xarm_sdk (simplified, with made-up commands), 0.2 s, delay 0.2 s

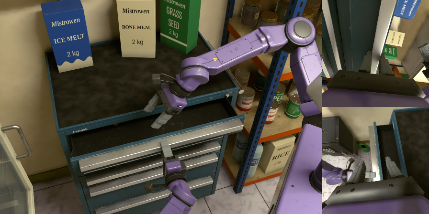R 550 -89 1053, 46 40 -79, 75 -65 10, 58. L 515 -104 895, 68 -73 1, 0 0 100, 23. Camera 185 541 1866, 32 -61 -73, -88 -47 0
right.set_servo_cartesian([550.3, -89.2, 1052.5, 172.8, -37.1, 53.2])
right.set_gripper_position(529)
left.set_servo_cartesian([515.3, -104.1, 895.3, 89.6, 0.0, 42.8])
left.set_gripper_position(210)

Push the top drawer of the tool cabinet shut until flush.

right.set_servo_cartesian([550.7, -89.6, 1052.2, 172.8, -37.1, 53.2])
left.set_servo_cartesian([579.3, -165.1, 896.2, 90.0, 0.0, 42.8])
left.set_gripper_position(0)
